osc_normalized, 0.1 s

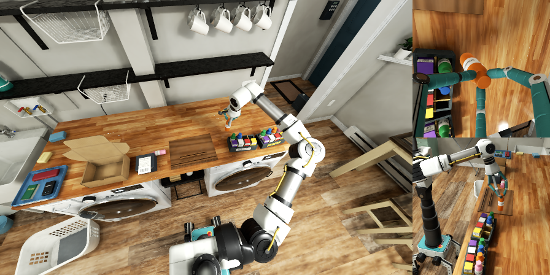R 665 -285 1258, 38 -6 -92, 83 -41 37, 19, tips 0 -15 198, 15 8 199, -14 7 199. Camera 59 -21 1935, 59 -10 -80, -18 -98 0

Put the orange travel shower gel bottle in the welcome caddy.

[-0.054, -0.132, 0.041, -0.001, 0.014, -0.033, 0.95, 0.000, 0.000, 0.000, -0.006, 0.008, -0.003, 0.000, 0.000, 0.000]
